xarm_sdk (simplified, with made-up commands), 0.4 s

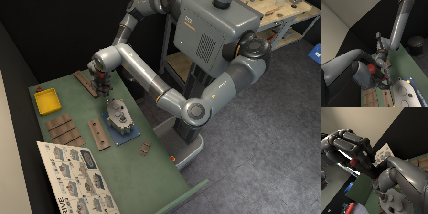R 465 -175 1085, -19 98 0, 98 19 0, 5, tips 17 36 123, 24 58 124, 6 57 124, -14 58 121. L 470 -199 1140, -1 1 -100, -8 100 1, 39, tips 17 -20 123, 26 -75 124, 6 -75 124, -13 -41 64. Base. Camera 698 392 1807, -42 -39 -82, -77 63 10
right.set_servo_cartesian([464.6, -174.7, 1084.7, 139.1, -89.8, 141.7])
right.set_gripper_position(46)
right.move_thumb(16.9, 35.8, 123.5)
right.move_index(24.5, 57.8, 124.3)
right.move_middle(5.6, 57.3, 124.3)
right.move_ring(-13.5, 57.6, 120.9)
left.set_servo_cartesian([469.7, -198.7, 1139.5, 179.4, -0.5, -175.4])
left.set_gripper_position(345)
left.move_thumb(16.9, -19.7, 123.3)
left.move_index(26.1, -75.0, 124.5)
left.move_middle(5.6, -75.2, 123.9)
left.move_ring(-13.2, -40.7, 64.0)
base.move(0.0, 0.0, 0.0)

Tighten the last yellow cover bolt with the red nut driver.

right.set_servo_cartesian([464.8, -176.6, 1084.5, 105.9, -89.9, 174.9])
right.set_gripper_position(45)
right.move_thumb(17.0, 35.9, 123.5)
right.move_index(24.4, 57.6, 124.2)
right.move_ring(-14.0, 57.6, 120.8)
left.set_servo_cartesian([470.1, -201.7, 1140.1, 179.9, 0.0, -126.7])
left.set_gripper_position(368)
left.move_thumb(17.0, -18.3, 123.3)
left.move_index(26.5, -75.8, 124.5)
left.move_middle(5.6, -75.7, 124.9)
left.move_ring(-13.3, -40.8, 65.4)
